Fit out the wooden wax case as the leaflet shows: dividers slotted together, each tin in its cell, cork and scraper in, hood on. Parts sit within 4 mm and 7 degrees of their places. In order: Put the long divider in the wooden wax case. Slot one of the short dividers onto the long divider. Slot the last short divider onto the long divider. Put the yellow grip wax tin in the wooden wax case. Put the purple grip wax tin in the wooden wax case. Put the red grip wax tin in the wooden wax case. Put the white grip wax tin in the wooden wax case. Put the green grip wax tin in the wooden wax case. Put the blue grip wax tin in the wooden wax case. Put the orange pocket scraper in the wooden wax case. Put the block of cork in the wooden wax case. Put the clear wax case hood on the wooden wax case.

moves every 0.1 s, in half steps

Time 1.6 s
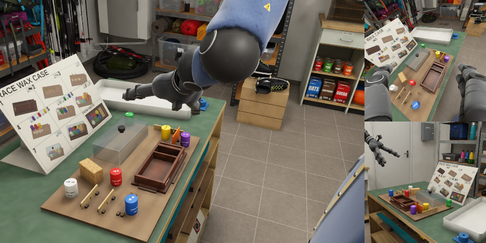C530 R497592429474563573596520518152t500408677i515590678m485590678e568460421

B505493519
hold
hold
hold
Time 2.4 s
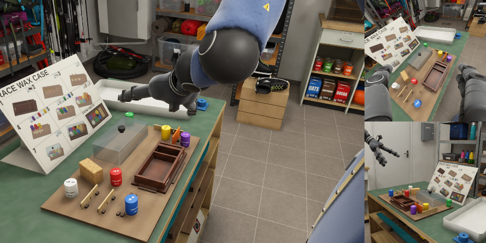C530 R494592427471563572596520521152t500408677i515590678m485590678e565460421

hold
R500512524499496502500t500507500i500493500m500493500e507496512
R498528556496492500500t500512500i500488500m500488500e513500544
R499536577491486500500t500511500i500489500m500489500
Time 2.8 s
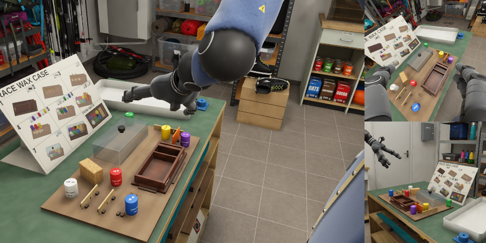C530 R494596434469564570595520524141t500417677i515581679m485581679e567459425

R500536584488480501500t500509499i500490499m500490499
R502536585485476499500t500507499i500490499m500490499
R501534578484474497500t500506500i500489500m500489500
R501530573484472497500t500506500i500488500m500488500e573534658
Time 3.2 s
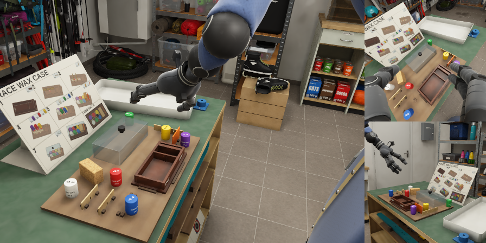C530 R493604452459571557590522537120t500426677i515568678m485568678e575463454

R499528568485472495500t500507500i500487500m500487500e581542657
R498526565485472495500t500508500i500488500m500488500e588554656
R498528565486472493500t500508500i500488500m500488500e594564653
R498526565486470493500t500508500i500488500m500488500e599570642
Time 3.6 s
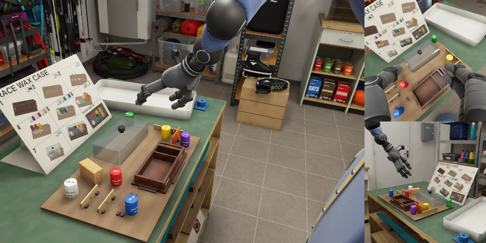C530 R493611466453578540582522552096t500435677i515554678m485554678e592473484

R497524563485472491500t500509500i500488500m500488500
R498522561485472491500t500510500i500488500m500488500
R497524558485472489500t500510500i500488500m500488500e585586606
R495522557487472490500t500509500i500488500m500488500e578606607
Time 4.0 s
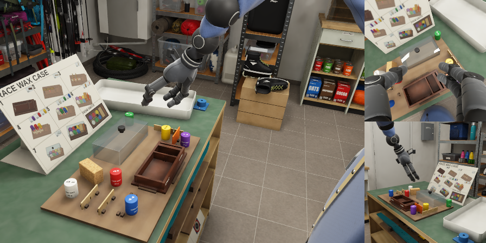C530 R492617479453586522572522566071t500447677i515540678m485540678e610488507

R495524557488472488500t500511500i500488500m500488500e566608595
R498524556488474488500t500512500i500488500m500488500e552604578
R497522554489474486500t500512500i500488500m500488500e538588560
R495522553489474486500t500512500i500488500m500488500
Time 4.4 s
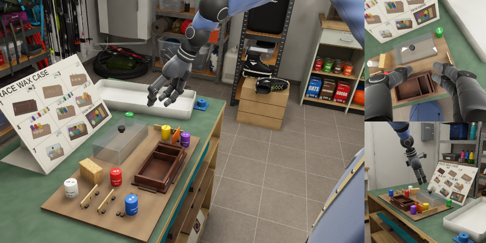C530 R492622490458591508562522576046t500458677i515527678m485527678e620508523

R495522553490474484500t500512500i500490500m500490500
R496522551490474484500t500512500i500495500m500495500
R495524548490474484500t500512500i500496500m500496500
R494526550491474482500t500512500i500498500m500498500e468526507
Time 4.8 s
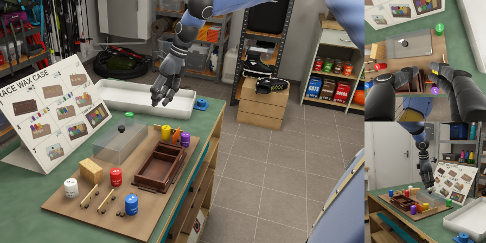C530 R491628501469595494549522585023t500473677i515518678m485518678e620514526

R494526550493476481500t500505498i500494498m500494498e456538508
R495526548493476481500t500502500i500499500m500499500
R497528545493476481500t500504499i500497499m500497499
R495526538493478481500t500513496i500492497m500492497
